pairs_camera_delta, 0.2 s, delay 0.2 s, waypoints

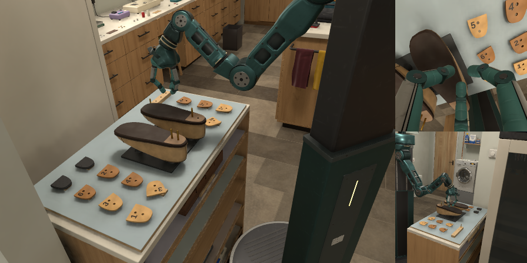R -103 -156 1113, 6 83 56, 98 -14 11, 25, tips 0 -21 152, 18 10 152, -18 10 152. Base. Camera 664, -5 -82 -57

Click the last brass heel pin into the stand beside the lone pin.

position x=-32 y=-21 z=+35 rotation rx=+0.5 ry=+0.9 rz=+1.3 grip=+1 thumb thumb_x=+0 thumb_y=-1 thumb_z=+0 index index_x=+0 index_y=+0 index_z=+0 middle middle_x=+0 middle_y=+0 middle_z=+0
